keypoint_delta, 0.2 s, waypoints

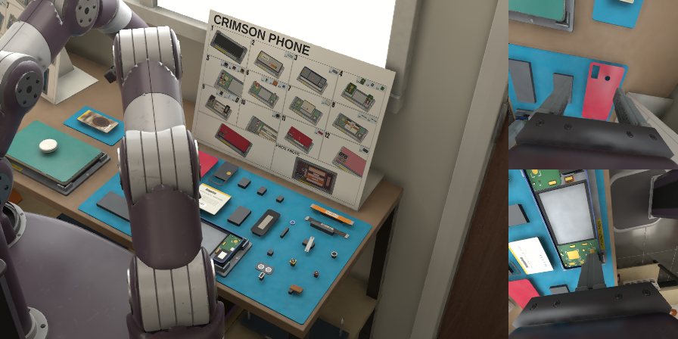R -166 1027 978, -1 100 0, -54 0 -84, 0. L -202 999 1207, 0 100 0, 54 0 84, 78. Base. Camera 1066, 1 67 74, 100 -1 0

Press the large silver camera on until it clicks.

R501505499502500505497500497 L500500500
